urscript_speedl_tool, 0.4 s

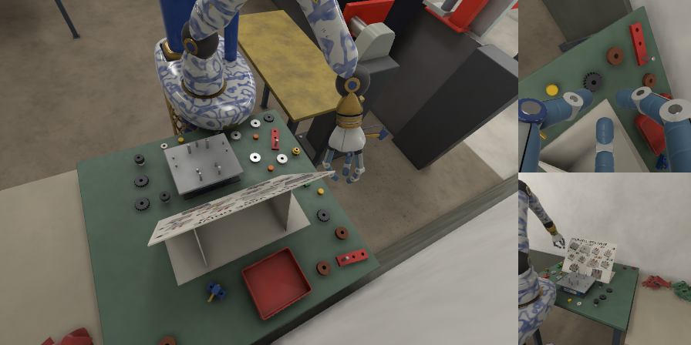R 307 558 346, 20 86 -47, -55 -30 -78, 25, tips 0 -21 147, 18 10 146, -18 10 146. Base. Camera 725, 10 85 52, 99 -12 0

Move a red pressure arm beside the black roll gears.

speedl(in_tool([0.151, 0.119, 0.162, -0.59, -0.04, 0.81]), a=5)
rq_move(209)
set_thumb([0.000, 0.000, 0.000])
set_index([0.000, 0.000, 0.000])
set_middle([0.000, 0.000, 0.000])
set_base([0.000, 0.000, 0.000])
